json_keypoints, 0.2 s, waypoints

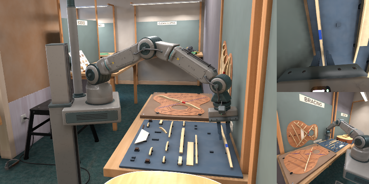R 582 -466 43, 11 -3 -99, -94 32 -11, 20. Base. Camera 134 -1399 482, 10 97 -24, 99 -11 -3
{"arm": {"points": [569.0, -462.1, 162.0, 600.4, -472.4, 44.9, 563.0, -459.7, 40.5]}, "base": [0.0, 0.0, 0.000]}

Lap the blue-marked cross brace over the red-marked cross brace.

{"arm": {"points": [570.9, -462.8, 153.8, 601.4, -472.6, 36.5, 563.9, -459.9, 32.4]}, "base": [0.0, 0.0, 0.001]}
